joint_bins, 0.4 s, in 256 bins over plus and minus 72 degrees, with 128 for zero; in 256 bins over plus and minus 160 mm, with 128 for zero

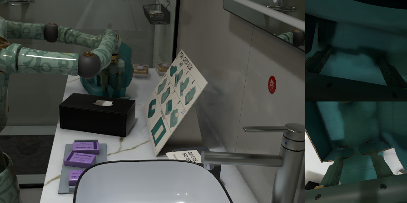R joints 99 26 -81 86 124 -119 12, 575 -126 70, 1 0 -100, 100 -5 1, 55. L joints 98 10 -88 69 116 -106 89, 593 31 15, 2 0 -100, -7 -100 0, 95. Torso joints 198. Base. Camera -16 -1657 658, 43 82 -37, 89 -45 5

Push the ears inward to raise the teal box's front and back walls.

128 129 128 129 128 128 128 104 128 128 128 128 128 128 129 223 128 128 128 128
